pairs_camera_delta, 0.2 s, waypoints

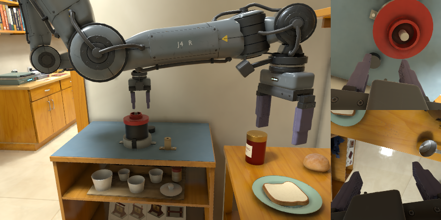R 240 40 522, 2 96 28, 33 26 -91, 94. L -109 -20 1108, 3 96 28, -100 4 -5, 53. Base. Camera 1298, -2 -96 -28

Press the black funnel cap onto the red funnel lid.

R: position x=+0 y=+1 z=+0 | L: position x=+11 y=+17 z=+47 rotation rx=-0.1 ry=-2.9 rz=-0.8 grip=+24 | base forward=+0 left=+0 turn_left=+0.0
